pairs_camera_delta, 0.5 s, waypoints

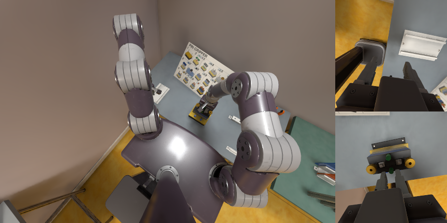R 243 -15 815, 0 38 93, 82 53 -22, 22. L -131 -103 869, 0 37 93, 57 -76 31, 66. Base. Camera 913, 0 -38 -92

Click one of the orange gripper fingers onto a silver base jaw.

R: position x=+0 y=+1 z=-1 rotation rx=+0.1 ry=+0.1 rz=+0.0 | L: position x=+0 y=+1 z=-1 rotation rx=+0.1 ry=+0.1 rz=-0.1 | base forward=+51 left=-47 turn_left=+0.0
